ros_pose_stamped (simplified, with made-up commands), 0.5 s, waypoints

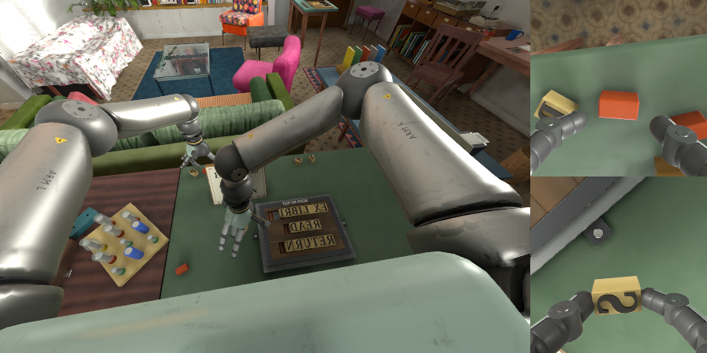R 346 33 95, -6 4 -100, -82 56 8, 33, tips 0 -27 145, 23 92 138, 0 23 147, -23 91 137. L 674 185 55, 0 2 -100, -20 -98 -2, 48, tips 0 33 145, 23 -103 129, 0 -32 146, -23 -96 135. Base. Head -9 54. Camera 129 -10 682, 57 -9 -81, -15 -99 0
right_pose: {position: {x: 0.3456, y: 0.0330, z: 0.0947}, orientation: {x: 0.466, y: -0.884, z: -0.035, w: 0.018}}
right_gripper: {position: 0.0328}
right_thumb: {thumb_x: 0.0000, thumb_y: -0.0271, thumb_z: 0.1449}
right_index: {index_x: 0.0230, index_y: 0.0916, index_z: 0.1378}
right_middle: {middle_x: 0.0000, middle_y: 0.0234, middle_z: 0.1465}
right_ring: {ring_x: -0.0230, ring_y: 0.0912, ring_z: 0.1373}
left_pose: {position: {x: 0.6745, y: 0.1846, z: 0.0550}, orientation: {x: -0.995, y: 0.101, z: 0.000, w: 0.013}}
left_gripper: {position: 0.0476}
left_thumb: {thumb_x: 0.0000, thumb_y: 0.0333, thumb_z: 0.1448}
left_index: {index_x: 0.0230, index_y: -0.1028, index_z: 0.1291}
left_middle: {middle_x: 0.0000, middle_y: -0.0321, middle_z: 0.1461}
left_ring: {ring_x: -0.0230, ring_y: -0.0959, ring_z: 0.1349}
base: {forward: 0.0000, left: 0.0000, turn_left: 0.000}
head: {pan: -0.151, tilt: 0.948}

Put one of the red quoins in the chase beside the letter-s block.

right_pose: {position: {x: 0.3930, y: -0.0814, z: 0.0827}, orientation: {x: 0.686, y: -0.724, z: -0.052, w: 0.048}}
right_gripper: {position: 0.0186}
right_thumb: {thumb_x: 0.0000, thumb_y: -0.0233, thumb_z: 0.1442}
right_index: {index_x: 0.0230, index_y: 0.0917, index_z: 0.1378}
right_middle: {middle_x: 0.0000, middle_y: 0.0182, middle_z: 0.1458}
right_ring: {ring_x: -0.0230, ring_y: 0.0918, ring_z: 0.1375}
left_pose: {position: {x: 0.6745, y: 0.1846, z: 0.0550}, orientation: {x: -0.995, y: 0.101, z: -0.001, w: 0.012}}
left_gripper: {position: 0.0478}
left_thumb: {thumb_x: 0.0000, thumb_y: 0.0327, thumb_z: 0.1449}
left_index: {index_x: 0.0230, index_y: -0.1028, index_z: 0.1292}
left_middle: {middle_x: 0.0000, middle_y: -0.0323, middle_z: 0.1461}
left_ring: {ring_x: -0.0230, ring_y: -0.0998, ring_z: 0.1314}
base: {forward: -0.0003, left: -0.0005, turn_left: 0.000}
head: {pan: -0.147, tilt: 0.948}
